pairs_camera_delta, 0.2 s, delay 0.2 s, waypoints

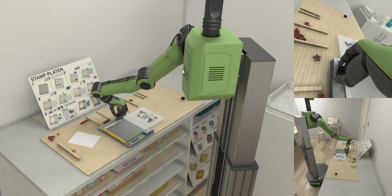R -160 89 1920, 0 83 56, 93 -21 30, 22, tips 16 28 124, 24 64 125, 6 65 125, -11 43 56. Base. Camera 1067, 2 -87 -49

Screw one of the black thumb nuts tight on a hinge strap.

position x=+1 y=+1 z=+1 rotation rx=-5.8 ry=-30.7 rz=-16.9 grip=+5 thumb thumb_x=+0 thumb_y=-2 thumb_z=+0 index index_x=+0 index_y=+2 index_z=+0 middle middle_x=+0 middle_y=+3 middle_z=+0 ring ring_x=+0 ring_y=+0 ring_z=+0 | base forward=+0 left=+0 turn_left=+0.0
